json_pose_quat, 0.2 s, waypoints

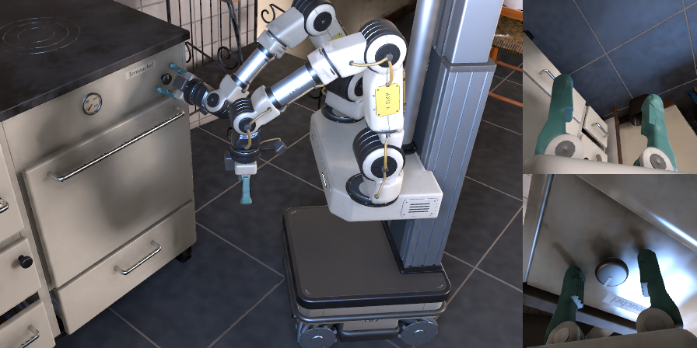R 552 -158 746, 70 -71 0, 50 50 -71, 56. L 370 194 648, 0 0 -100, 0 100 0, 72. Camera 448 1291 1525, -8 -79 -61, -100 9 2
{"right": {"position": [0.552, -0.158, 0.746], "rotation": [0.498, 0.003, 0.708, -0.501], "gripper": 0.056}, "left": {"position": [0.370, 0.194, 0.648], "rotation": [0.000, 0.000, 1.000, 0.000], "gripper": 0.072}}

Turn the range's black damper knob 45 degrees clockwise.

{"right": {"rotation": [0.498, 0.004, 0.707, -0.501], "gripper": 0.016}, "left": {"rotation": [0.001, 0.000, 1.000, 0.000]}}
